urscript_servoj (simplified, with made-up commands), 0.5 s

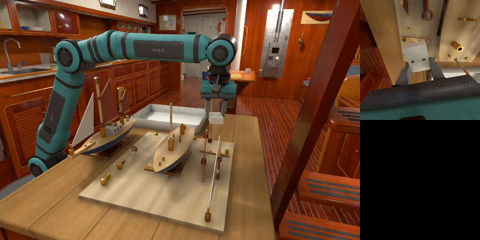R joints 7 23 68 11 92 -107, 872 -57 984, -4 19 -98, -98 -18 0, 43. Base. Camera 886 -779 1224, -18 92 -35, 98 20 2
servoj([0.1207, 0.3969, 1.1875, 0.1854, 1.6104, -1.8747])
rq_move(155)
set_base([0.000, 0.000, 0.0000])

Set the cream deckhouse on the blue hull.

servoj([0.2254, 0.2078, 1.4830, 0.2004, 1.4887, -1.7665])
rq_move(166)
